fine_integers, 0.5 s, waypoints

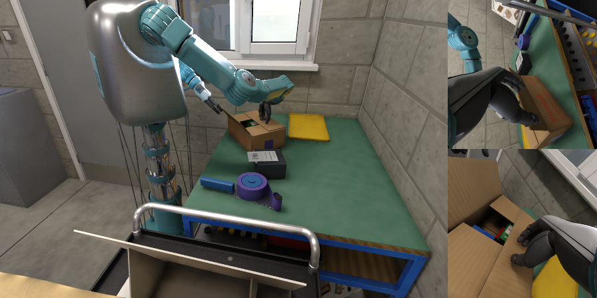R 494 -187 940, -2 5 -100, 24 97 4, 30, tips 15 24 124, 21 69 125, 4 69 125. L 300 -48 997, 60 -9 -80, 14 99 -1, 69, tips 15 -5 125, 21 -89 126, 4 -89 125. Base. Camera -238 -1043 1409, 44 75 -49, 86 -52 -3
49440,-18680,93985,-3821,-30904,-663,3001,1507,2411,12429,2148,6927,12546,417,6896,12547,30009,-4793,99672,1674,24863,-652,6921,1491,-465,12466,2099,-8872,12575,413,-8899,12524,0,0,0

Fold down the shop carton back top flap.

49150,-18767,93315,-3869,-30817,-731,3482,1928,1945,12517,2182,6936,12539,415,6889,12551,34729,-4992,99824,1680,24342,-673,6970,1497,-431,12471,2097,-8894,12574,407,-8918,12522,1,-2,0
